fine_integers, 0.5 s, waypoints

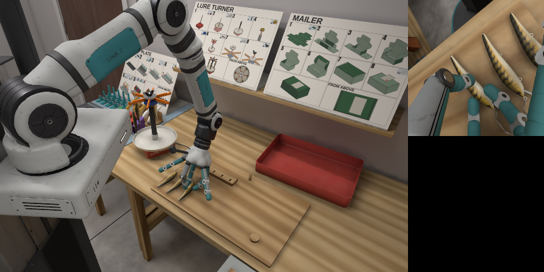R 309 280 850, -28 -41 -87, 50 71 -50, 24, tips 0 -16 146, 112 -37 130, 14 13 147, -18 18 146, -113 -36 129. Base. Camera 420 -452 1561, -6 83 -56, 100 7 -1
30856,27981,85034,-8678,-27634,7402,2377,0,-1574,14575,11238,-3653,12951,1354,1303,14704,-1765,1788,14551,-11269,-3645,12938,0,0,0

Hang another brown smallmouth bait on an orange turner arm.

30811,29087,89392,-7635,-28176,7347,505,0,-1249,14421,10072,-3273,13928,798,1169,14425,-974,1329,14442,-10102,-3276,13924,0,12,-3
